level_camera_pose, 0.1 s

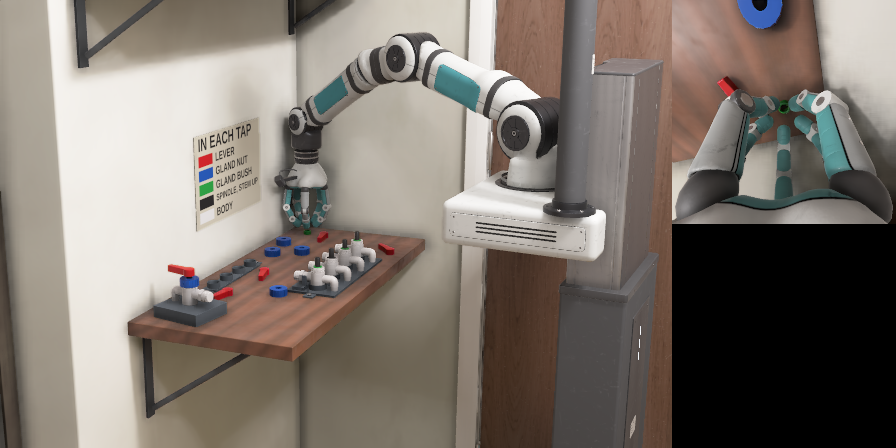R -72 631 2450, 0 100 0, 7 0 100, 29, tips 0 -22 147, 22 -7 147, 13 18 147, -13 18 146, -21 -7 147. Base. Camera 666, 0 25 97, 100 0 0
R482658863500600500507500600029t500500500i500500500m500500500r500500500l500500500 B500500500

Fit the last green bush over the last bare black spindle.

R482659862500600500507500600029m501500500r499500500l499500500
